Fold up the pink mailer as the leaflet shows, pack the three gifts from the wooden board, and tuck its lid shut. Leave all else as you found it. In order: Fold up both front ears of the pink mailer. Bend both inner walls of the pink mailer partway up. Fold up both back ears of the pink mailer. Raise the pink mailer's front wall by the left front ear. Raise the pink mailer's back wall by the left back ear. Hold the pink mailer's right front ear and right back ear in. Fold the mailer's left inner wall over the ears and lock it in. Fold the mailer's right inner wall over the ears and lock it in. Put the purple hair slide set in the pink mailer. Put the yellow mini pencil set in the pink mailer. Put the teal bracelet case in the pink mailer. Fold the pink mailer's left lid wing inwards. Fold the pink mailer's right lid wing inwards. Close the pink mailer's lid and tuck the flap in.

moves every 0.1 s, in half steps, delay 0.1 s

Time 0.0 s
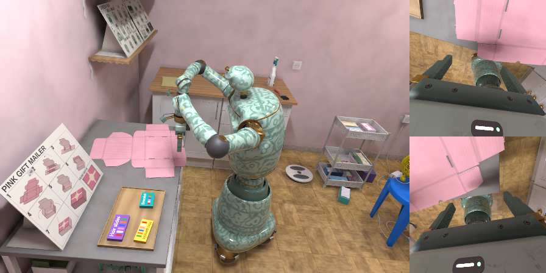C531 R487697621501600500495500600110e507638690 L491689535501600500496500600110e531650477

hold
R503492500 L503492500e504488499
R503478500e507484499 L503478500e511464501
R504460499500500503500e512472498 L504460502500500503500e518444503
R506448501e516460497 L506448501e519434508
R503446500e517454496 L504446499e518434509
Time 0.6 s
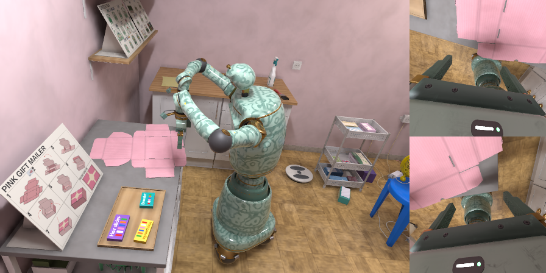C531 R487691621500600500495500600110e508635690 L491683535500600500496500600110e533643477

R501452502e515456496 L502452499e516438510
R500458500e513456494 L500456500e515442509
R500458500e513456494 L500456500e513444510
R500458500500500500500e513458494 L501458502e510448510
R500462500e511462494 L498462501500500500500e510450510
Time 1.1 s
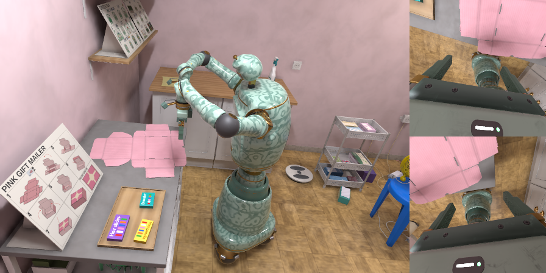C531 R487678621500600500495500600110e513621688 L492670535500600500495500600110e538624480

R498472501e509468495 L497472500e509456508
R498488501e505480496 Le504470505
L500498500502500499500
R500500500500500500500
R500500500 L500500500500500500500
